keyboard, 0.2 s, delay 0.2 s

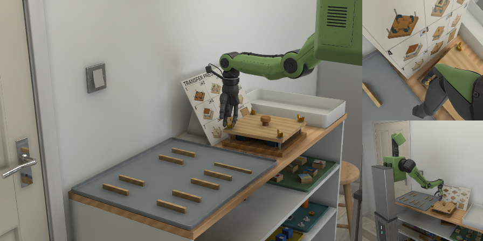R 146 647 1960, -22 79 -58, 26 61 75, 41, tips 15 8 124, 19 88 126, 6 40 64, -12 93 122. Base. Camera 766, -1 31 95, 100 2 0

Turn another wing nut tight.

> d9 r5 s3 q14 z11 index 4 4 0 ring -3 2 1
